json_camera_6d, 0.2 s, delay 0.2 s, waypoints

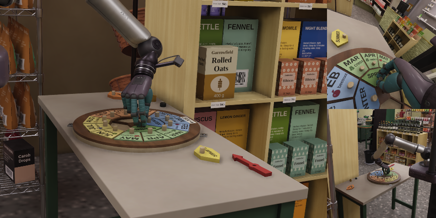R -61 38 1382, 2 99 16, -34 16 -93, 5, tips 16 36 124, 23 54 125, 6 57 125, -10 43 56, -22 42 51. Base. Camera 437, 5 -96 -26
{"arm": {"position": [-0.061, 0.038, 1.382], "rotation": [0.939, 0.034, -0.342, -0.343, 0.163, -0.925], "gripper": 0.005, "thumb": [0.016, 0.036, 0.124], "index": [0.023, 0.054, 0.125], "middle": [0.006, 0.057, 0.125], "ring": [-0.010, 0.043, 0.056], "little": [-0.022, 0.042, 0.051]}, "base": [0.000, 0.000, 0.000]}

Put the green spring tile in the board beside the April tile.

{"arm": {"position": [-0.061, 0.028, 1.379], "rotation": [0.939, 0.031, -0.343, -0.343, 0.161, -0.925], "gripper": 0.019, "thumb": [0.016, 0.026, 0.124], "index": [0.024, 0.066, 0.125], "middle": [0.006, 0.068, 0.125], "ring": [-0.010, 0.042, 0.057], "little": [-0.021, 0.041, 0.051]}, "base": [0.000, 0.000, 0.000]}
